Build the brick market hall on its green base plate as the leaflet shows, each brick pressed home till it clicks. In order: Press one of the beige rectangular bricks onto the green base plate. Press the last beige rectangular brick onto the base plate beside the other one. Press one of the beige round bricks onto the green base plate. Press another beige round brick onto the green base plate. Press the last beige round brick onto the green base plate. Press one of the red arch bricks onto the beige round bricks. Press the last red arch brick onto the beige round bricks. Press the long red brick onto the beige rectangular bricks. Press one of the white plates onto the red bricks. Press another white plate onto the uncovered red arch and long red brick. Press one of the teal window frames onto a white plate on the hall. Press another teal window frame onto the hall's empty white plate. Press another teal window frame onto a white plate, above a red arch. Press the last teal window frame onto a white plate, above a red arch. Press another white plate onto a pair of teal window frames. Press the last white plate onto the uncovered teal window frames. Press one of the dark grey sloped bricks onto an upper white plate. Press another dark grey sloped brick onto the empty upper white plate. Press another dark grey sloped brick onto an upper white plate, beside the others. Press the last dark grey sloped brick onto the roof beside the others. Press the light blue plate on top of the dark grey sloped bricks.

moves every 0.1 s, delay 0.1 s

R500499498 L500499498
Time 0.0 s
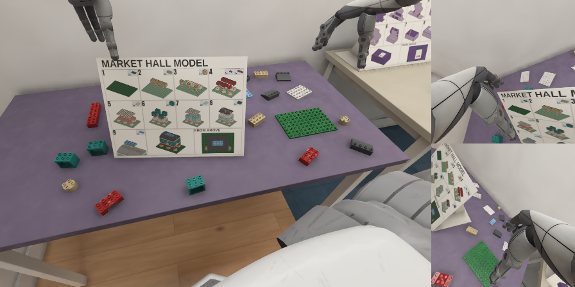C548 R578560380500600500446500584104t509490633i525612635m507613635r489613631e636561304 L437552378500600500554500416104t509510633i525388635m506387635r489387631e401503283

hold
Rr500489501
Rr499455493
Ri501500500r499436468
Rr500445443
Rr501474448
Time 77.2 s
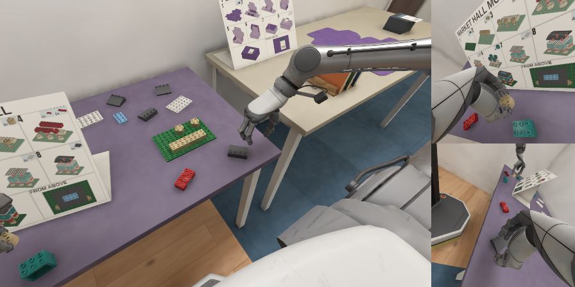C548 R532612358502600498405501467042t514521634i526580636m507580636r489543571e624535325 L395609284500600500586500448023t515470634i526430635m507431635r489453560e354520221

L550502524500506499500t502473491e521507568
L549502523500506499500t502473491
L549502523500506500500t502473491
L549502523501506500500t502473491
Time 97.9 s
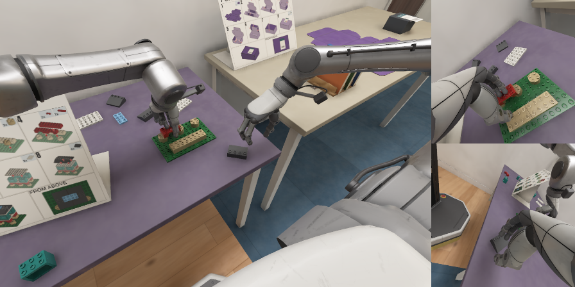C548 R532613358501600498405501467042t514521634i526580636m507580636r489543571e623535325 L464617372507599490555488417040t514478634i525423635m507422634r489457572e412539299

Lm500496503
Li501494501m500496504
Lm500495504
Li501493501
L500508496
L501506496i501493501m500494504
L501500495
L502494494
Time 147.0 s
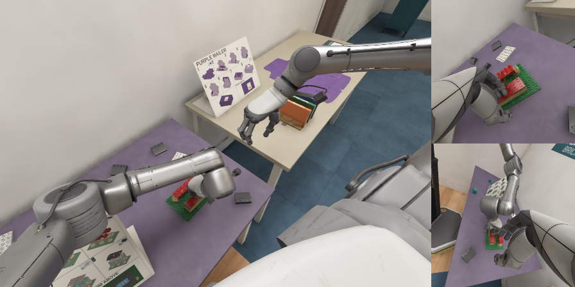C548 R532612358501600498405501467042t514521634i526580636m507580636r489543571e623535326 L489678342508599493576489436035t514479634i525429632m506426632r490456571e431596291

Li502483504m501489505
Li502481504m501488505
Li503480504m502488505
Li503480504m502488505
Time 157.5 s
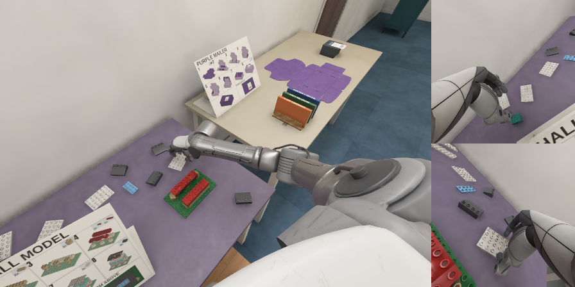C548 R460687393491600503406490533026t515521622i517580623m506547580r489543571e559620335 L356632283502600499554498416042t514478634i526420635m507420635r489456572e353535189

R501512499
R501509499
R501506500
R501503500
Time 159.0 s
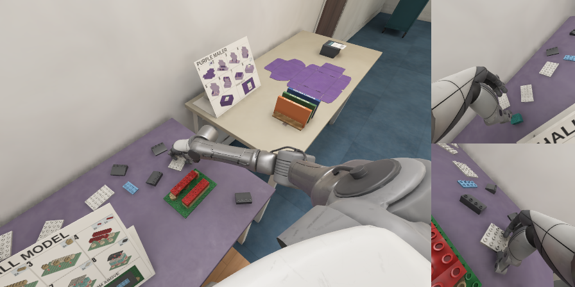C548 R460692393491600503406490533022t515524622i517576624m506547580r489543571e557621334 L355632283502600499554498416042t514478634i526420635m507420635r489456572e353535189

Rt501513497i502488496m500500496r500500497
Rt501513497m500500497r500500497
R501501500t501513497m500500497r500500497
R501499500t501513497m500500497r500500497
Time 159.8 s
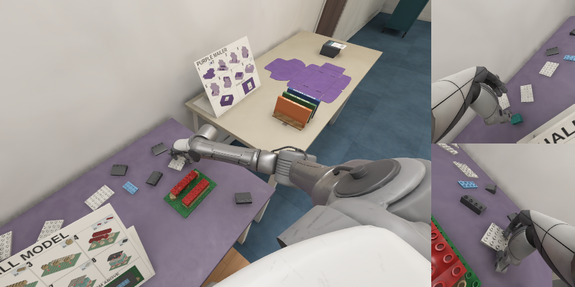C548 R460690392491600503406491533020t515525622i517576623m507547572r489544564e558621334 L355632283502600499554498416042t514478634i526420635m507420635r489456572e353535189

R507478480500488500500t501506499m500501497r500501498
R509477473500484500500t501507498i501493498
R510477468499482500500t501508498i501492497r500502499
R510476466499481501500t501510498i501491497
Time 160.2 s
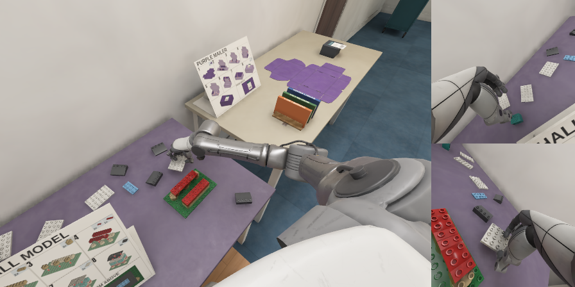C548 R463681385491600503402491517021t516525622i517576624m507548569r489545561e566617337 L355632283502600499554498416042t514478634i526420635m507420635r489456572e353535189

R510476466499480500500t501511498i502489497
R511477465499480500500t501512497i502488496m500500499
R510476465499480500500t501512497
R510476465499480500500t502513497i502487496
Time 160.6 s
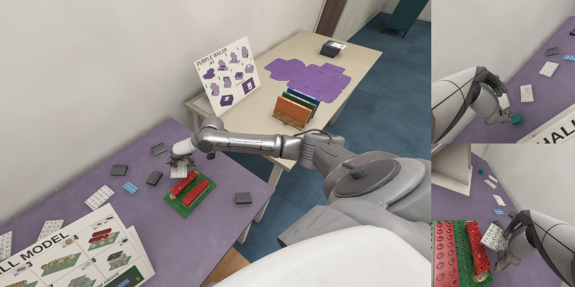C548 R466672370491600500401491489021t516525623i517576624m507548568r489547561e575609341 L355632283502600499554498416042t514478634i526420635m507420635r489456572e353535189

R510478466499480500500t502513497
R510482468498480500500
R508492474498480499500
R506504481499480499500
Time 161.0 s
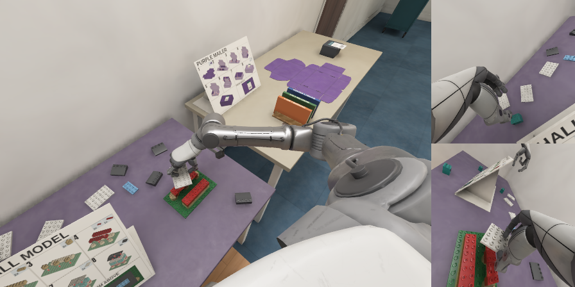C548 R470663356491600497408491462020t515525623i518576624m507548567r489547561e580602344 L355632283502600499554498416042t514478634i526420635m507420635r489456572e353535189

R503517488499480500500
R501526495499480500500
R500526498499482500500
R500520499500485500500
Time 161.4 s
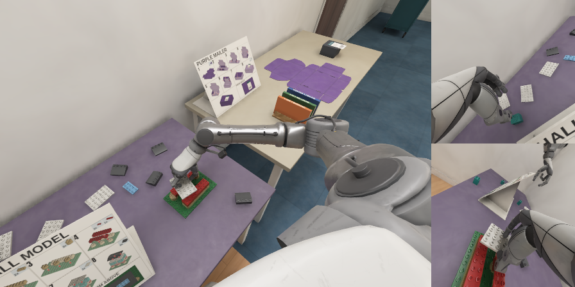C548 R472669350493600494423491436020t515525623i518576624m507548567r489547561e574602347 L355632283501600499554498416042t514478634i526420635m507420635r489456572e353535189

R501512500500490500500
R502505500500494500500
R501502499500497500500
hold
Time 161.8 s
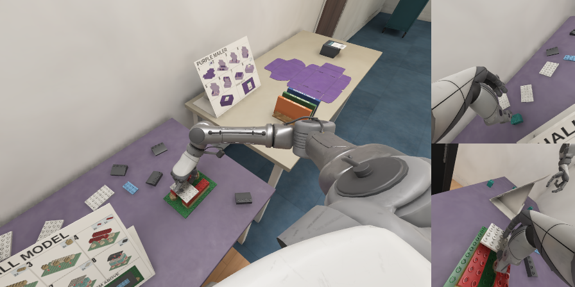C548 R472675350493600493435490425020t515525623i518576624m507548567r489547561e568604347 L355632283501600499554498416042t514478634i526420635m507420635r489456572e353535189

hold
hold
hold
R500501501500499499500
R498503501500498498500
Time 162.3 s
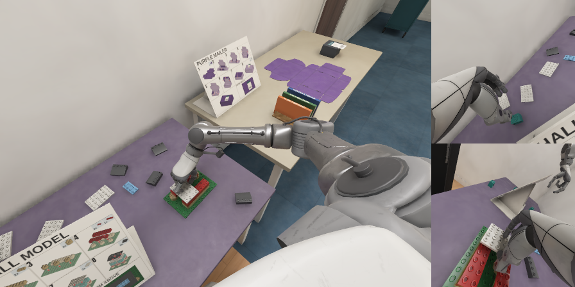C548 R472676350494600493436490424020t515525623i518576624m507548567r489547561e568604347 L355632283502600499554498416042t514478634i526420635m507420635r489456572e353535189

R497506501499498498500
R499509501
R500508500500499500500
R501505499
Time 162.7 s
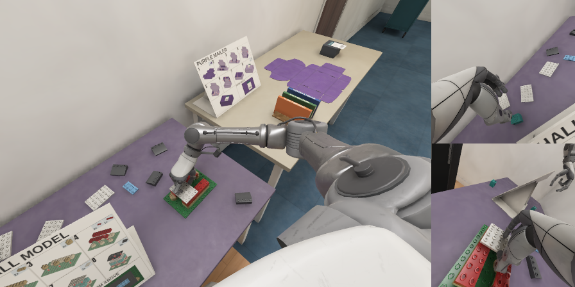C548 R471679351496600491437491423020t515525623i518576624m507548567r489547561e564605348 L355632283502600499554498416042t514478634i526420635m507420635r489456572e353535189

hold
hold
hold
hold
hold
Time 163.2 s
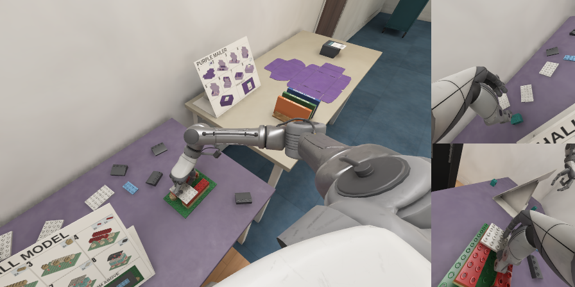C548 R471680351496600492438491422020t515525623i518576624m507548567r489547561e563605348 L355632283502600499554498416042t514478634i526420635m507420635r489456572e353535189

R502501499
hold
R503501499
hold
hold
R502500499
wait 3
Rt501507498i500494498
Rt500501500i500499500
Rt500499500i500501500
hold
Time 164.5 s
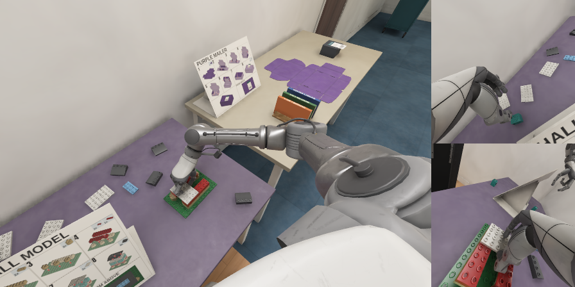C548 R471680351496600492438491422021t515525623i517576624m507548567r489547561e564605347 L355632283502600499554498416042t514478634i526420635m507420635r489456572e353535189

Rt500498500i500502500
Rt500498500i500502500
Rt500496500i500504500
Ri500504500
Ri500504500
Ri500503501
R501497499
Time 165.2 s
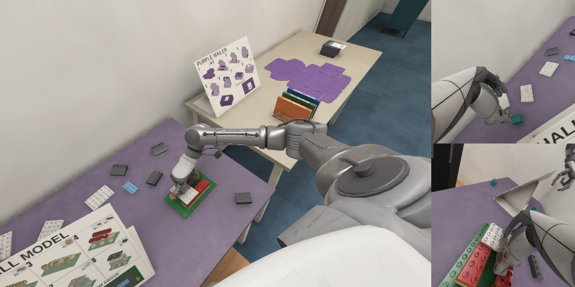C548 R471680351496600492438491422027t515521623i517580623m507548567r489547561e564605347 L355632283502600499554498416042t514478634i526420635m507420635r489456572e353535189

R501493499
R501489501501500499500
R501486504503500498500t500501500i499498500m500499505r500498504
R501488505505500498500i499498499m500498508r500497507
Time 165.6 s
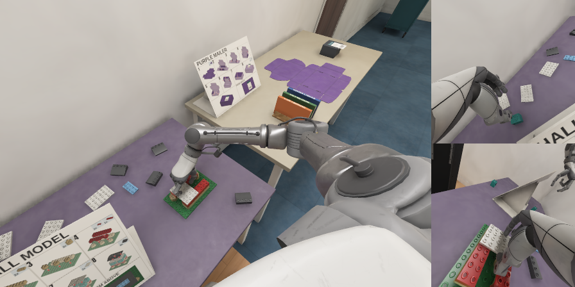C548 R471677351497600492437492422028t515521623i517582624m507548567r489547561e564604348 L355632283502600499554498416042t514478634i526420635m507420635r489456572e353535189

R501493506506500498500m500498508r500497507
R501497506505500498500m500500507r500499506
Rm500501505r500500504
Rr500500503
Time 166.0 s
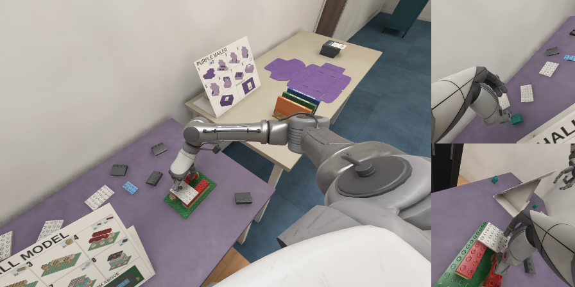C548 R472674354500600500437500422025t515521623i517580623m507546576r489543568e565601350 L355632283502600499554498416042t514478634i526420635m507420635r489456572e353535189

Rm500500502
hold
Rt500503500i500503501m500500502
Rt503518504i500522504m499499516r500499507
Rt508547501i504549499m497531549r498509536
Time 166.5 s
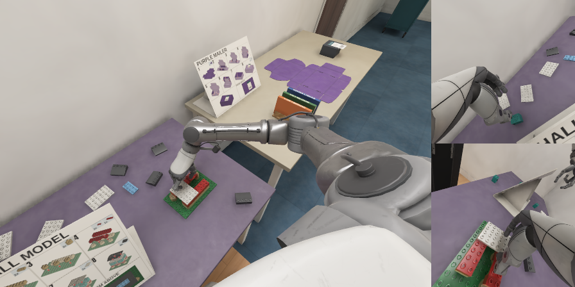C548 R472674354500600500437500422025t515522623i517581624m507547580r489543571e565601350 L355632283502600499554498416042t514478634i526420635m507420635r489456572e353535189

Rt513570486i510564484m497587548r495553558
Rt513565476i508547482m499611517r492601536
Ri509524485m501586487r491600502
Ri505508493m501538480r498562479
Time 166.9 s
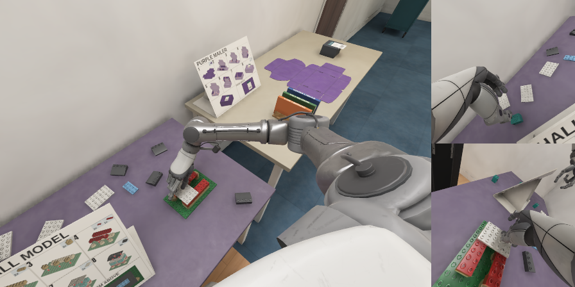C548 R472674354500600500437500422031t526586617i524644614m504622636r484590631e565601350 L355632283502600499554498416042t514478634i526420635m507420635r489456572e353535189

Rt501504495i503496503m500508494
Rt499497502i499459519m500474515r502494505
Rt497485508i495409503m500414513r504442520
Rt496478507i494403459m501388471r507396493
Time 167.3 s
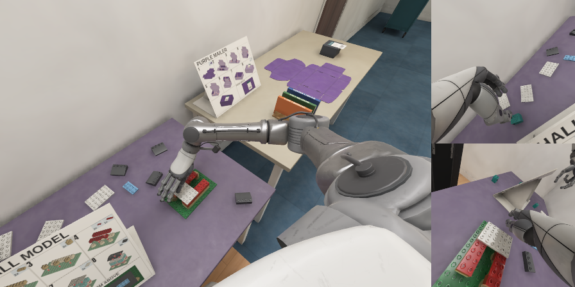C548 R472674354500600500437500422029t530602603i528640617m505655621r481650612e565601350 L355632283502600499554498416042t514478634i526420635m507420635r489456572e353535189

Rt495474505i496438442m501414441r507403449
Rm501465444r505446438
Rt498491502
Rt499495506
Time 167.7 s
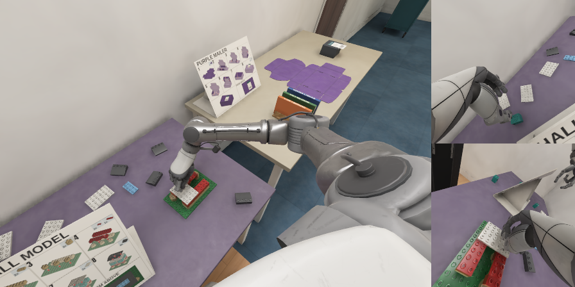C548 R472674354500600500437500422000t526577604i525570617m506542581r489539579e565601350 L355632283502600499554498416042t514478634i526420635m507420635r489456572e353535189

Rt498495510r500501493
R501502499t498496509i498479457m500500497
R501505499i498479456
R501510499t499498508
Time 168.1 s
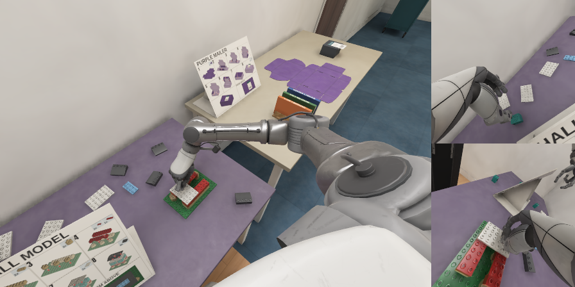C548 R472675354500600500437500422000t525573601i525567614m506542574r490540565e565601350 L355632283502600499554498416042t514478634i526420635m507420635r489456572e353535189

R500515499t499499507i498481457m500500497
R500517499t499500506
R501515499t499499508
R501513500t499500505i498483458m500501498
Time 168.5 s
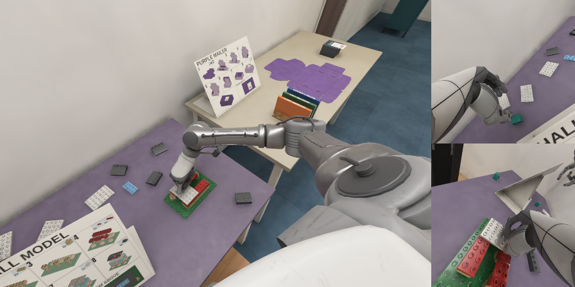C548 R471681354500600500437500422000t525571600i524564614m506543571r490540564e563604348 L355632283501600499554498416042t514478634i526420635m507420635r489456572e353535189

R502516500t499497509i498484456
R502519500t499497509i498486453
R503520501t499498509i499489451
R504518501t498495512i499489450
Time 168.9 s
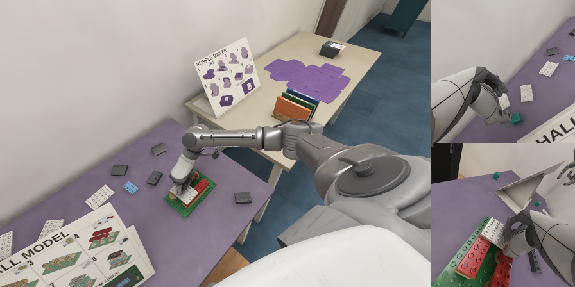C548 R470683355499600499437498422000t525570597i525563611m506544569r490540564e561606349 L355632284501600499554499416042t514478634i526420635m507420635r489456572e352536190

Rt499498510i499489450
Rt498494512
hold
Rt498494512i499490451
